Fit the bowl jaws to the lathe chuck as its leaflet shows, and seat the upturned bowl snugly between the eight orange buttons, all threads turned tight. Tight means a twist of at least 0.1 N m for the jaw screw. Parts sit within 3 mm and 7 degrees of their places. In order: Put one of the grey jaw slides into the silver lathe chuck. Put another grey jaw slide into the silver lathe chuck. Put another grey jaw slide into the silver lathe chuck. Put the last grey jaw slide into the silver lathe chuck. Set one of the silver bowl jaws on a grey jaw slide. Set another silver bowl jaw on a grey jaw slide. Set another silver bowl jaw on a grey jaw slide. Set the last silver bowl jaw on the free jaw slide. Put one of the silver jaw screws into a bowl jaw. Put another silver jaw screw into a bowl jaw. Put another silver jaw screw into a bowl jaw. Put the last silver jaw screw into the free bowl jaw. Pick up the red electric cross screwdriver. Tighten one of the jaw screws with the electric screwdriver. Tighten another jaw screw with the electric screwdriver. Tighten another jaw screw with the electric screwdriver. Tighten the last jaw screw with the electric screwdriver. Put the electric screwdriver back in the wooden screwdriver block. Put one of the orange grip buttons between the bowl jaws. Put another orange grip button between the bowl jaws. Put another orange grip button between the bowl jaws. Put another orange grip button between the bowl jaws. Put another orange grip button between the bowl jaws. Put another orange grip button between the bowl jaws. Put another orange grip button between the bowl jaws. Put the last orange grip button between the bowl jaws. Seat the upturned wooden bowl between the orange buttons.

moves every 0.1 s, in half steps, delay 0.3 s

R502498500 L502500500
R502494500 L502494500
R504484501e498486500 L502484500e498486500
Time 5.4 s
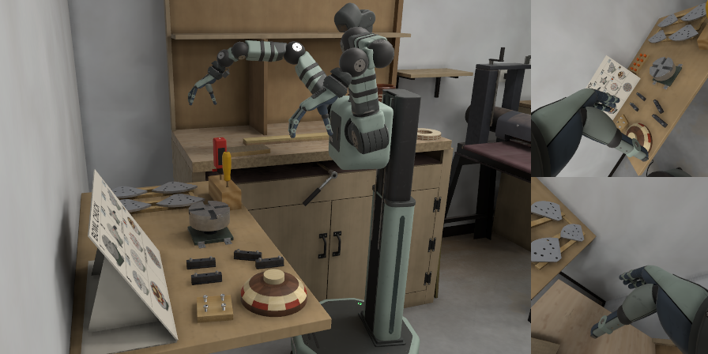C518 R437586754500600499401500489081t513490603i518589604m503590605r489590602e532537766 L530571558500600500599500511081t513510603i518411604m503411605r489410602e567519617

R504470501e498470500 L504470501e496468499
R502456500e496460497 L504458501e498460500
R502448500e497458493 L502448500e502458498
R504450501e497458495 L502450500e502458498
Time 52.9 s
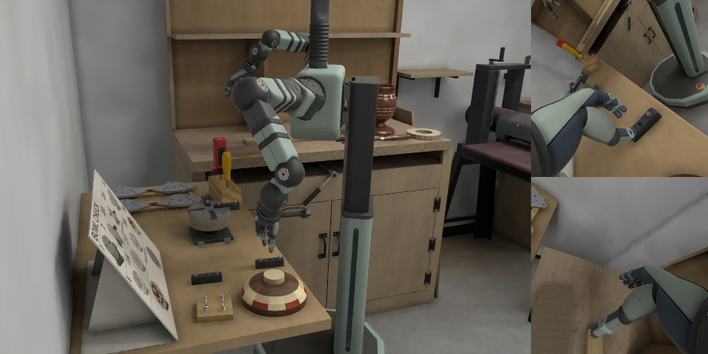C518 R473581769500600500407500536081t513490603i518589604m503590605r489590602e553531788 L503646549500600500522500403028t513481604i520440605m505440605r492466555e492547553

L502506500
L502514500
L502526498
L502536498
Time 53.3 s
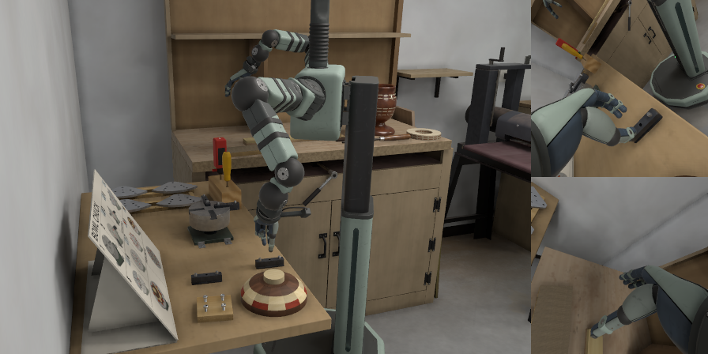C518 R473581769500600500407500536081t513490603i518589604m503590605r489590602e553531788 L502647549500600500522500403028t513481604i520440605m505440605r492466555e491547554

L502536498
L500532500
L502524502
L502516502
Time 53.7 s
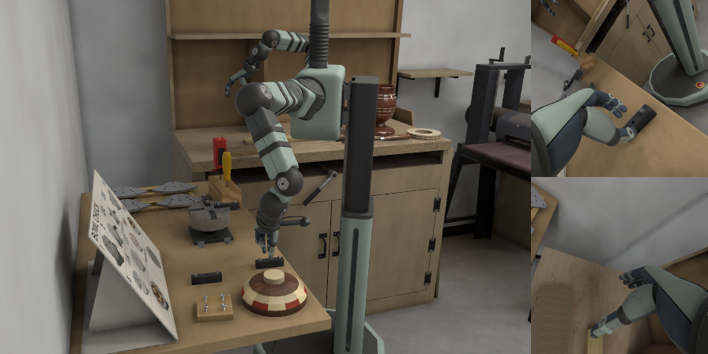C518 R473581769500600500407500536081t513490603i518589604m503590605r489590602e553531788 L502653549500600500523500403028t513481604i520440605m505440605r492466555e494550552

hold
L502500500
Lt500498500i500501500m500502500
Lt500495500i500504500m500505500
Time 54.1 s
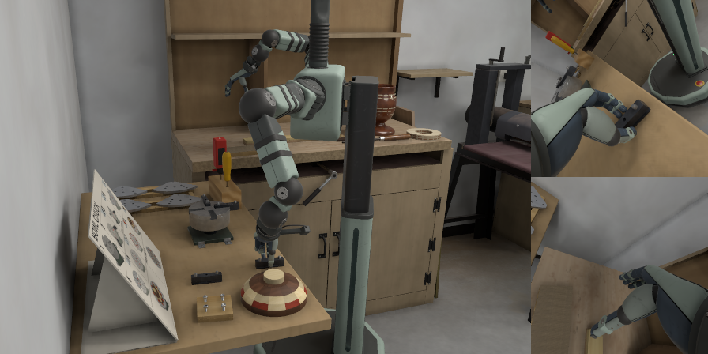C518 R473581769500600500407500536081t513490603i518589604m503590605r489590602e553531788 L502658549500600500523500403028t513481604i520440605m505440605r492466555e496553550

hold
Lt499495500i500504500m500505500
Lt499496500i500504500m500505500
Lt500496500i500504500m500505500
Lt500501500i500504500m500505500
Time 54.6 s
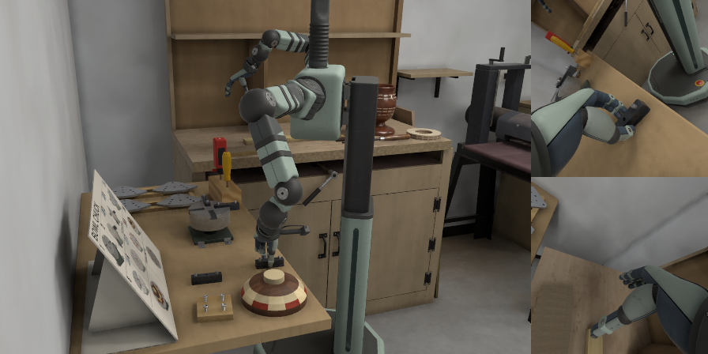C518 R473581769500600500407500536081t513490603i518589604m503590605r489590602e553531788 L502658549500600500523500403020t513477604i520444605m505445605r492466555e496554550

Li500504500m500501500
Li500504500
Li500505500
Lt500492498i499502499m500504498
Lt501486496i499504498m500507497r500500498
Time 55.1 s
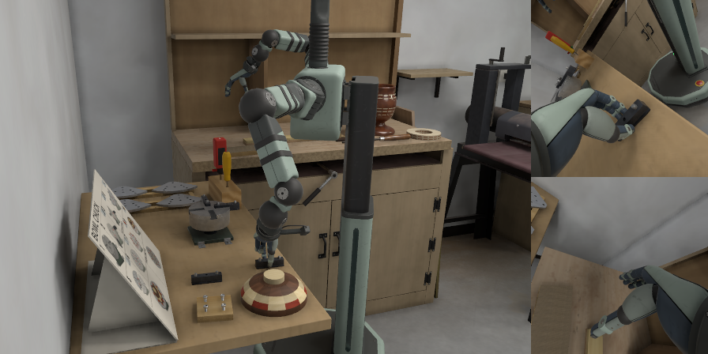C518 R473581769500600500407500536081t513490603i518589604m503590605r489590602e553531788 L502658549500600500523500403015t513476605i520449605m505449606r492466555e496554550

Lt502481494i498506497m499509496
Li499507497r500500497
hold
Lr500500498
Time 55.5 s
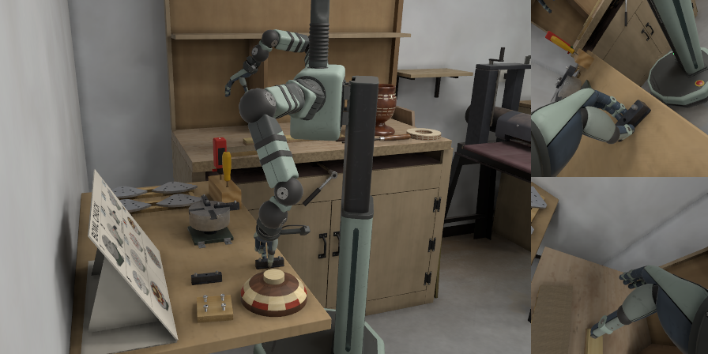C518 R473581769500600500407500536081t513490603i518589604m503590605r489590602e553531788 L502658549500600500523500403012t513475604i520450605m506450605r492466554e496554550

Lr500500498
hold
L502494500r500500498
L502488500
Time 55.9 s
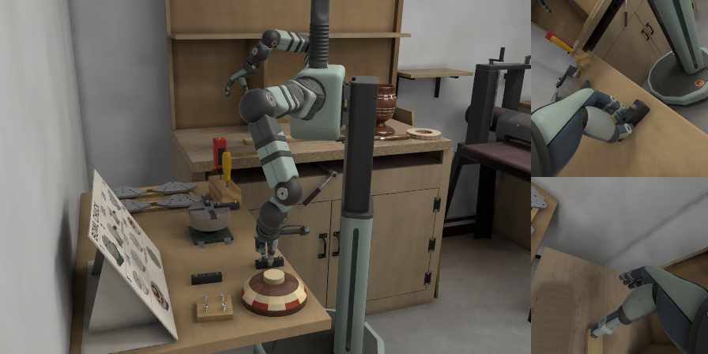C518 R473581769500600500407500536081t513490603i518589604m503590605r489590602e553531788 L502658549500600500523500403011t513474604i520450605m504451605r492466552e496554550

L500480502t501484495r500500498
L497474504500498500500e495480505
L484466507500496500500
L469462512500492502500r500499499
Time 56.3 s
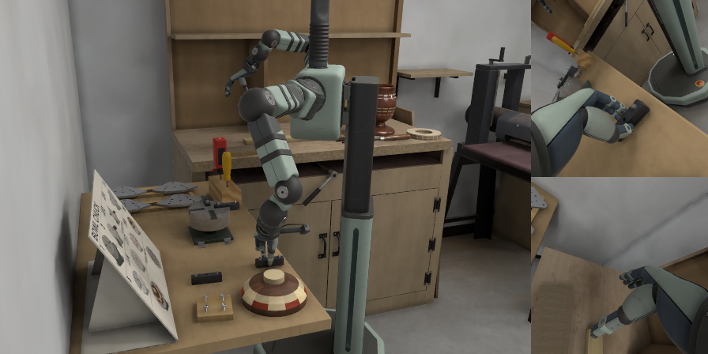C518 R473581769500600500407500536081t513490603i518589604m503590605r489590602e553531788 L502657549500600500523500403011t513474604i520450605m504451605r492466550e496553550

L449462520500488502500
L433462527500486502500
L419464534500484502500
L413466537500482502500r500499499
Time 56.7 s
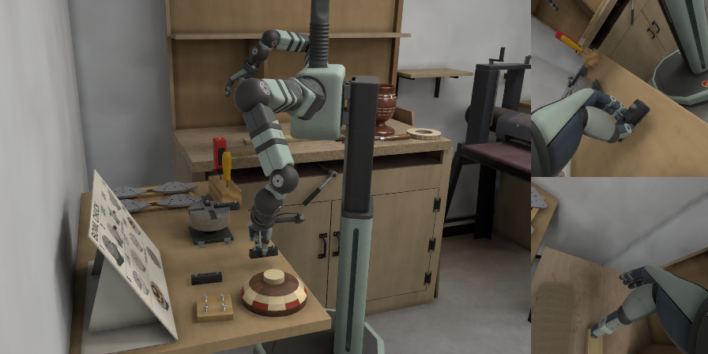C518 R473581769500600500407500536081t513490603i518589604m503590605r489590602e553531788 L497650550500600500527500404011t513474604i520450605m504451605r492466548e493548553

L410464541499480504500
L413464543499480504500
L415464544499480504500
L415464546500480502500
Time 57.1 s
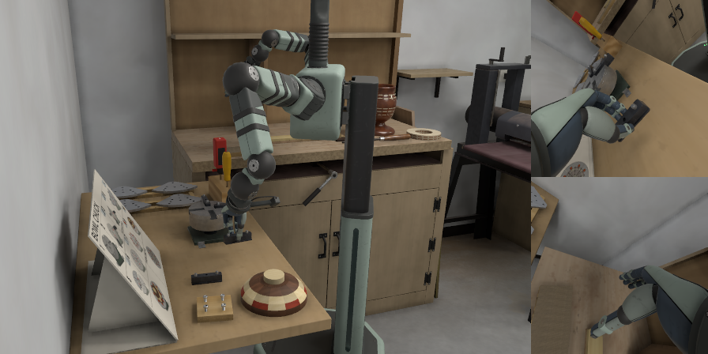C518 R472581769500600501407500536081t513490603i518589604m503590605r489590602e553531788 L478642558498600499539500408011t513474604i520450605m504451605r492465547e486539560

L415466548500480502500
L414470550499480504500
L418480553499480504500
L422492553497480504500
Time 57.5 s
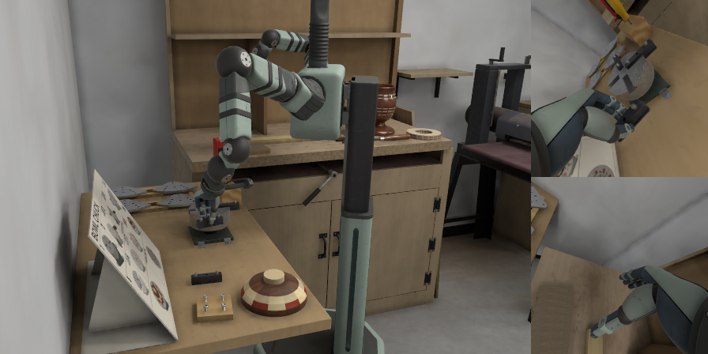C518 R473581769500600500407500536081t513490603i518589604m503590605r489590602e554531788 L458635568497600498553500415011t513474604i520450605m504451605r492464547e481530568

L433504547497482504500t500484495
L447510540500486502500
L464514527500490502500
L478514518500492502500
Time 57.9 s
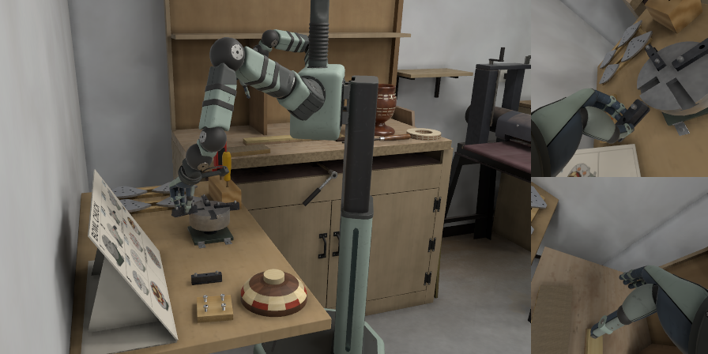C518 R472581769500600500407500536081t513490603i518589604m503590605r489590602e554531788 L439632580495600497566501425011t513474604i520450605m504451605r492464547e476525578

L490508508
L498502502
hold
hold
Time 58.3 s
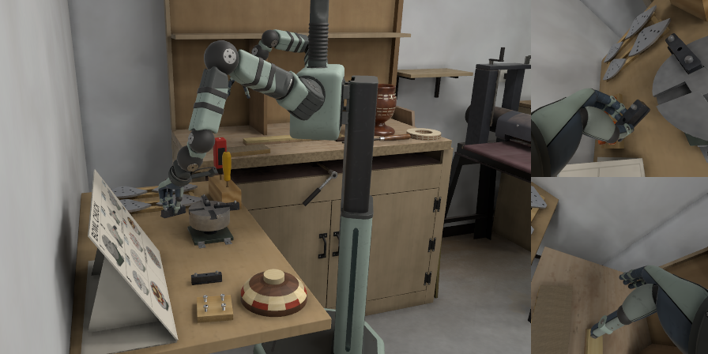C518 R472581769500600500407500536081t513490603i518589604m503590605r489590602e554531788 L431636585495600496571501430011t512474604i520450605m504451605r492464547e472527582

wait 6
L504498501
L505498503
L509498506498502500500
L511498508
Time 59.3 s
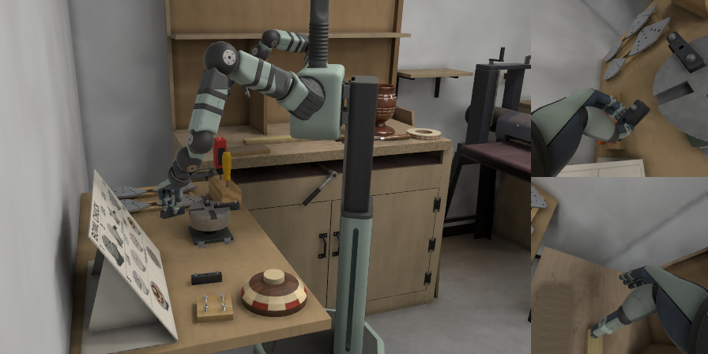C518 R472581769500600500407500536081t513490603i518589604m503590605r489590602e554531788 L431636585494600496571501430011t512474604i520450605m504451605r492464547e472528582

L511498508
L511498506
L511498506
L511500506
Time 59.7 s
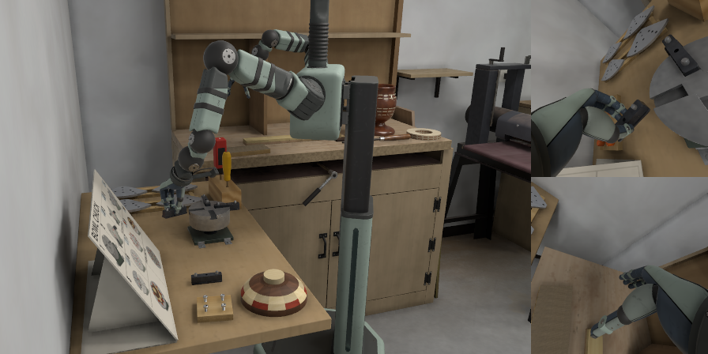C518 R472581769500600500407500536081t513490603i518589604m503590605r489590602e554531788 L433636587495600495571500429011t512474604i520450605m504451605r492464547e472527583

L509504504
L506506501
L504506499500504500500
L505504497500514498500
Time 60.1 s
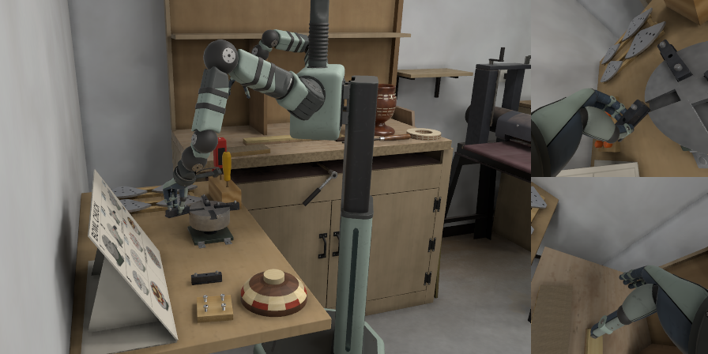C518 R473581769500600500407500536081t513490603i518589604m503590605r489590602e554531788 L435637588495600495571501429011t512474604i520450605m504451605r492464547e472527583

L503502495500524498500
L502500498501530496500
L502498502501532496500
L502498509501532496500
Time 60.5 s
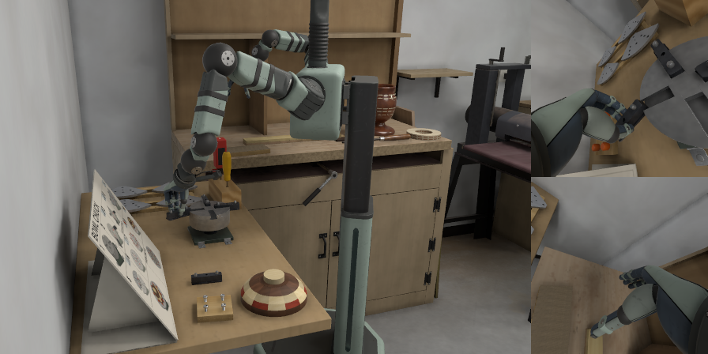C518 R472581769500600500407500536081t513490603i518589604m503590605r489590602e554531788 L435638588495600496563500422011t512474604i520450605m504451605r492464547e471529582

L502498511501532496500
L502498511500528498500
L502498509500524498500
L506498509503520496500
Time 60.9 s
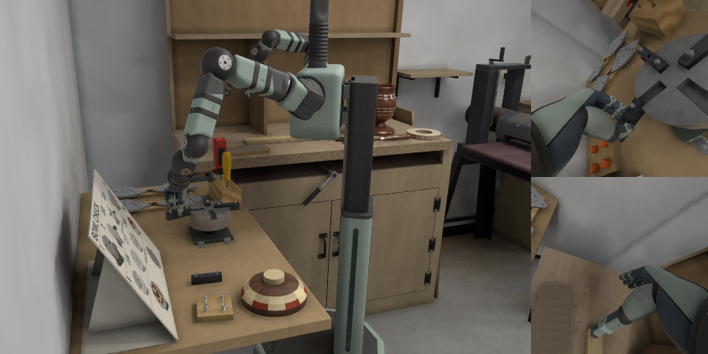C518 R472582769500600500407500536081t513490603i518589604m503590605r489590602e554531788 L435639589497600497545499411011t513474604i520449605m504451605r492464547e470531583

L509496508t499484494i498509497
L511496506500502498500
L511496506
L511496504
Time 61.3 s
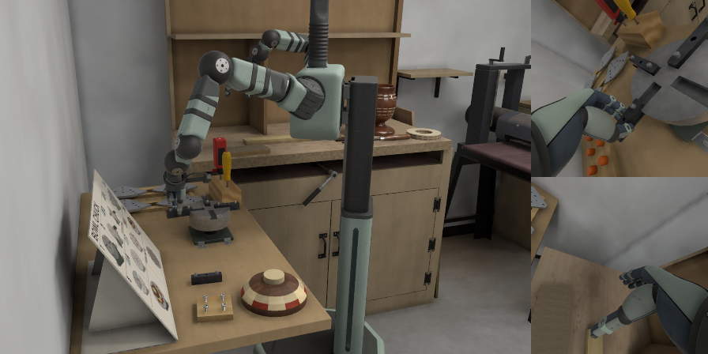C518 R472581769500600500407500536081t513490603i518589604m503590605r489590602e554531788 L436639591499600499529499404011t513474604i520449605m504450605r492464547e468534584

L511496504
L510498502
L506498501i500507498m501509496
hold
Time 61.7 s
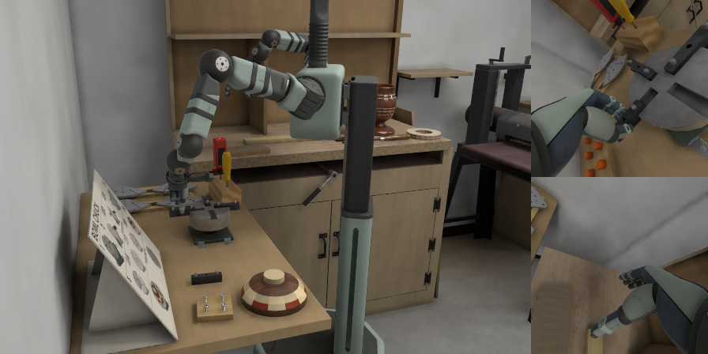C518 R473581769500600500407500536081t513490603i518589604m503590605r489590602e554531788 L438638592500600499529499404011t512474604i519450605m504450605r492464547e468533585

hold
Lt500485495m499508496
Lt500493498i499503499m499504498
Lt499500500i499500500m499500500
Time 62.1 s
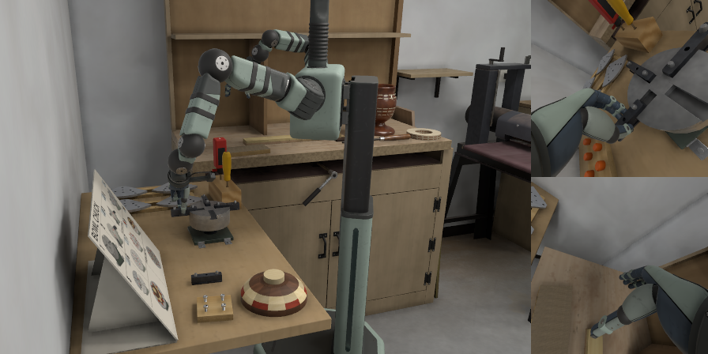C518 R472581769500600500407500536081t513490603i518589604m503590605r489590602e554531788 L439638593500600499529499404011t512474604i520450605m506450605r492464547e468532585

Lt500501500i500499500
Li500499500m500499500
Lt500500499i500499500
Lt500501500i500498500m501498500
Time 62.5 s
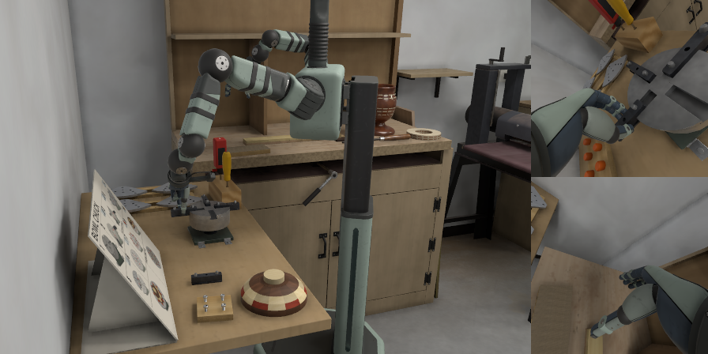C518 R473581769500600500407500536081t513490603i518589604m503590605r489590602e554531788 L439638593500600499529499404014t512476605i520449605m505449606r492464547e468532585

Lt500505500i500494500m500494500r500500501
Lt501507500i500493500m500492500r500501504
Lt501505500i500494500
Lt501501500r500501505
Lr500501505
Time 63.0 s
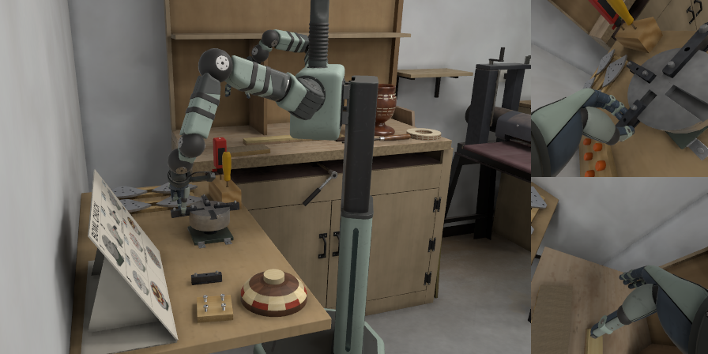C518 R473581769500600500407500536081t513490603i518589604m503590605r489590602e554531788 L439638593500600499529499404021t511478604i520445605m506445606r492464547e468532585

hold
L496500497
L489500494
L476500489r500500501
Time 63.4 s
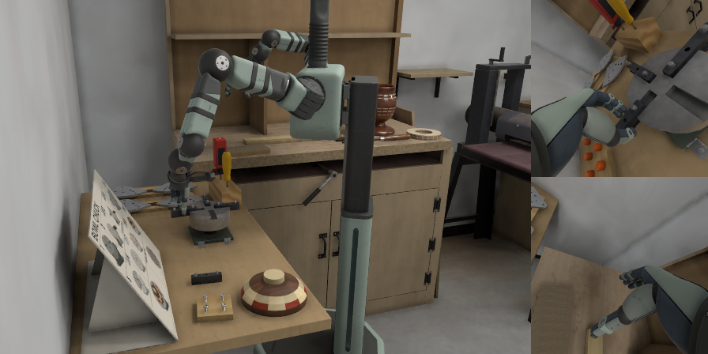C518 R473581769500600500407500536081t513490603i518589604m503590605r489590602e554531788 L439638593500600499529499404028t512481604i520440605m506440606r492466554e468532585

L462502484502498500500
L459502490
L462500496
L476500509500498500500
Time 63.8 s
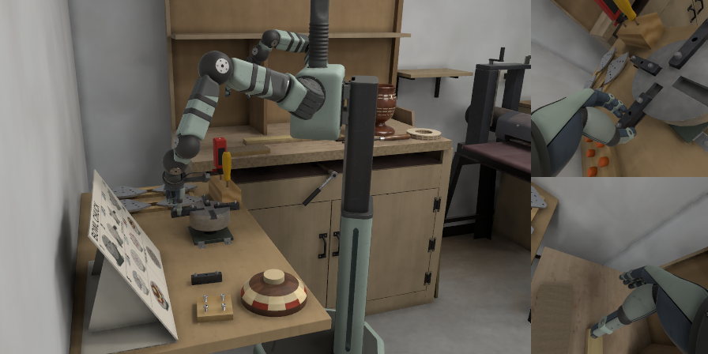C518 R473581769500600500407500536081t513490603i518589604m503590605r489590602e554531788 L433638590500600499529499404028t512481604i520440605m506440606r492466555e468535583

L491500523
L507498526
L519496518
L527498510
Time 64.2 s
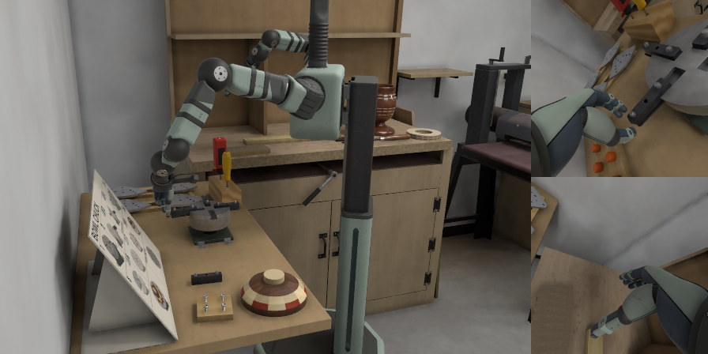C518 R472581769500600500407500536081t513490603i518589604m503590605r489590602e554531788 L427639591500600500531500405028t512481604i520440605m506440606r492466556e467538583

L525498505t501500500
L520498504
L513498505
hold
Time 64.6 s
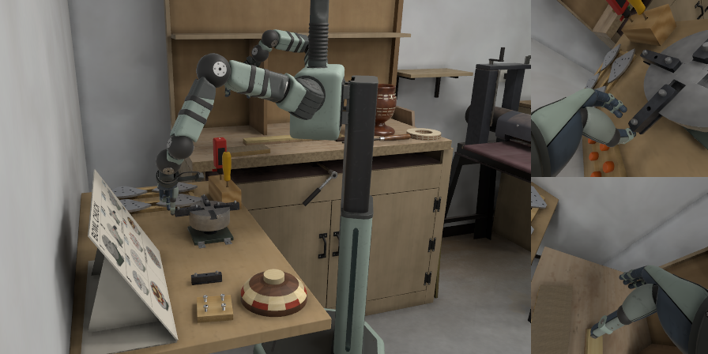C518 R473581769500600500407500536081t513490603i518589604m503590605r489590602e554531788 L431639595500600500531500405028t512481604i520440605m506440606r492466556e467535585

hold
L496500497
L489500496
L491498496
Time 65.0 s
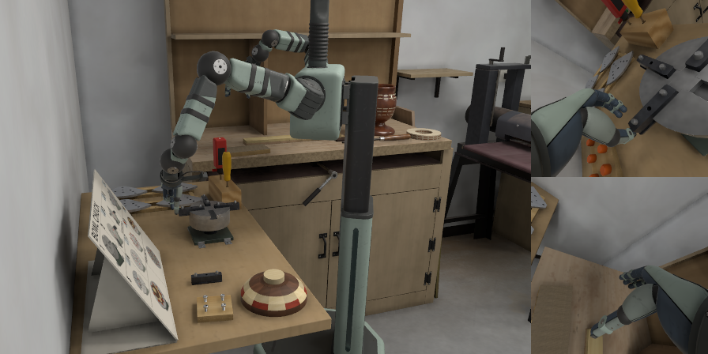C518 R472581769500600500407500536081t513490603i518589604m503590605r489590602e554531788 L433639596500600500531500405028t512481604i520440605m506440606r492466556e467534586

hold
hold
hold
hold
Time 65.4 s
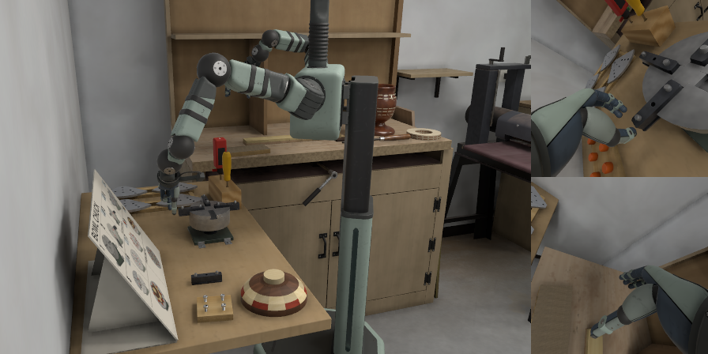C518 R473581769500600500407500536081t513490603i518589604m503590605r489590602e554531788 L431639595500600500531500405028t513481604i520440605m506440606r492466556e467535585

L500488500
L500474500
L502454500
L504440499
L502448500
L502466500
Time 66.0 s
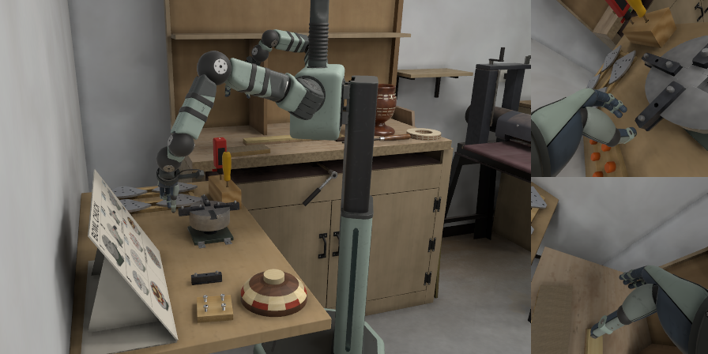C518 R472581769500600500407500536081t513490603i518589604m503590605r489590602e554531788 L430636595500600500531500405028t513481604i520440605m506440606r492466556e467533586

L502484498
hold
hold
hold
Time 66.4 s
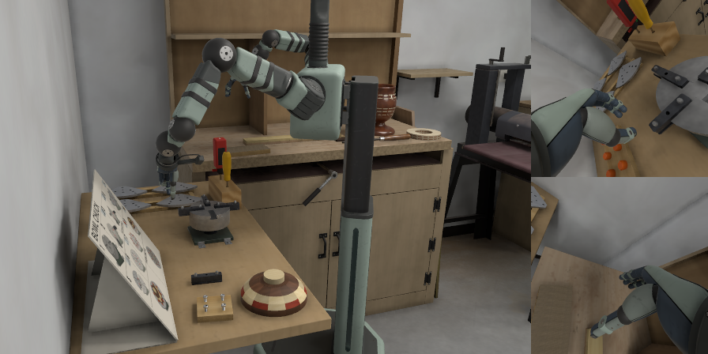C518 R473581769500600500407500536081t513490603i518589604m503590605r489590602e554531788 L431625595500600499531500405028t513481604i520440605m506440606r492466556e471525587

B499500500
B491502500
B476505500
B462507500
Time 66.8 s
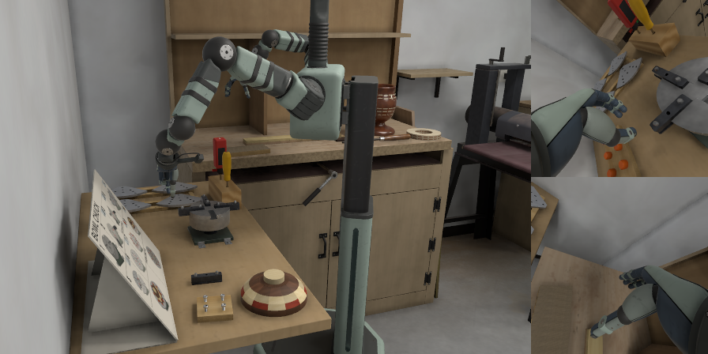C518 R472581769500600500407500536081t513490603i518589604m503590605r489590602e554531788 L431625595500600500530500405028t513481604i520440605m506440606r492466556e471525587

B456508500
B458508499
B468506499
L487506505 B483503500
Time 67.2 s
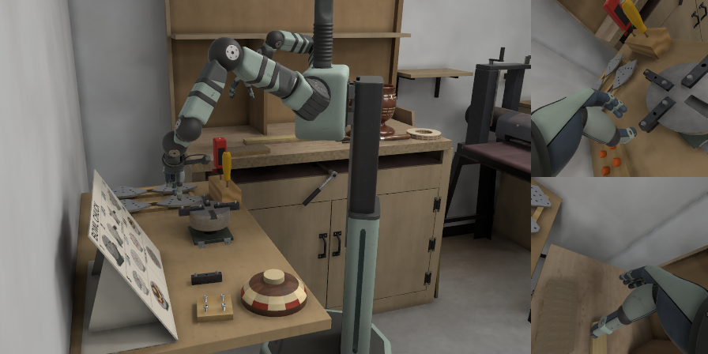C518 R480582766501600500407501536081t513490603i518589604m503590605r489590602e563532785 L438626592501600499530499405028t513481604i520440605m506440606r492466556e480524584

hold
hold
hold
hold
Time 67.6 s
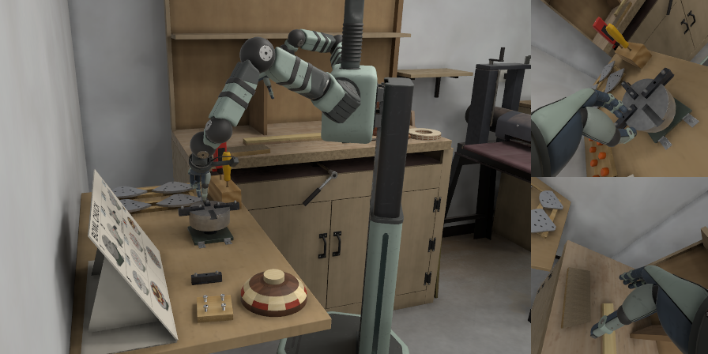C518 R498580759499600501407499537081t513490603i518589604m503590605r489590602e576531779 L455624585499600500530500405028t513481604i520440605m506440606r492466556e493525578

hold
hold
hold
hold
